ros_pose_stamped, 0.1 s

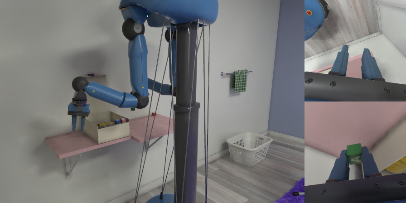R 424 -196 163, 23 11 -97, -43 90 0, 29. L 263 457 211, 19 0 -98, 75 64 15, 30. Base. Camera -609 1116 556, 53 -82 -21, -84 -54 -1
right_pose: {position: {x: 0.4245, y: -0.1960, z: 0.1628}, orientation: {x: -0.218, y: 0.967, z: 0.028, w: 0.127}}
right_gripper: {position: 0.0287}
left_pose: {position: {x: 0.2630, y: 0.4565, z: 0.2108}, orientation: {x: 0.421, y: 0.902, z: 0.041, w: 0.088}}
left_gripper: {position: 0.0297}
base: {forward: 0.0000, left: 0.0000, turn_left: 0.000}

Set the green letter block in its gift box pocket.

right_pose: {position: {x: 0.4143, y: -0.1519, z: 0.1709}, orientation: {x: -0.285, y: 0.950, z: 0.039, w: 0.125}}
right_gripper: {position: 0.0192}
left_pose: {position: {x: 0.2632, y: 0.4565, z: 0.2108}, orientation: {x: 0.421, y: 0.902, z: 0.041, w: 0.088}}
base: {forward: -0.0001, left: 0.0000, turn_left: 0.000}
